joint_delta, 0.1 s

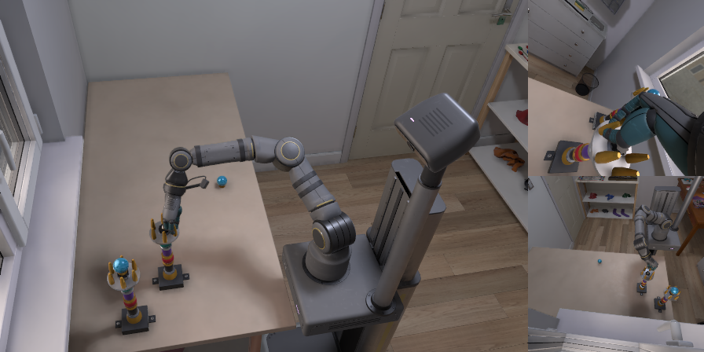R joints 73 59 80 78 -24 70 -66, 510 -129 283, 0 0 -100, 49 87 0, 2, tips 14 29 104, 14 49 105, 5 37 53. Torso joints 573. Base. Camera 498 839 1453, -18 -69 -70, -98 20 5

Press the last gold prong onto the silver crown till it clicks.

R501500500502500498499498t501509497i501491497m500500500 B500500500
